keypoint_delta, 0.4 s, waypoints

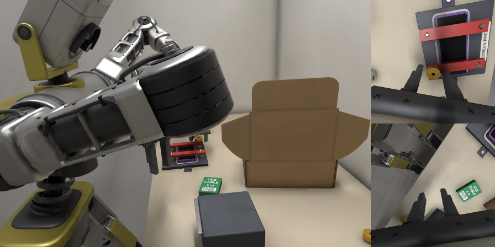R -88 311 560, 0 100 0, 62 0 78, 32. L 12 373 843, 0 100 0, -94 0 33, 42. Base. Camera 423, -3 35 94, 100 9 0

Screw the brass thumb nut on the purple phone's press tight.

R500500500499500501499500501 L500499499534500512465500491
